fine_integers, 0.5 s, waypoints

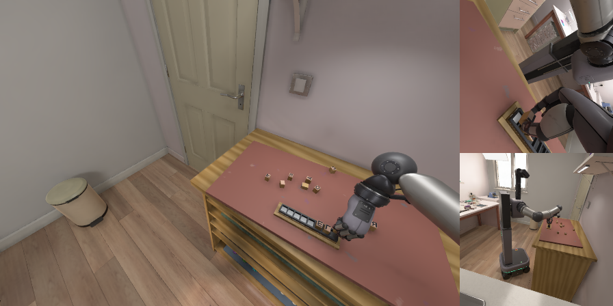R 336 -304 934, 23 5 -97, -82 54 -17, 9, tips 13 23 105, 13 53 106, 5 36 59, -8 34 53. Base. Head 0 40. Camera 135 -2 1373, 77 0 -64, 0 -100 0
33559,-30380,93359,-13964,25513,-969,901,1284,2318,10472,1267,5320,10557,543,3638,5946,-832,3420,5290,0,0,0,-4,6995

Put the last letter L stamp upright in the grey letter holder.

33559,-30380,91559,-14041,25563,-492,630,1294,2529,10447,1271,5223,10530,544,3638,6097,-831,3420,5324,-11,-14,0,12,6997
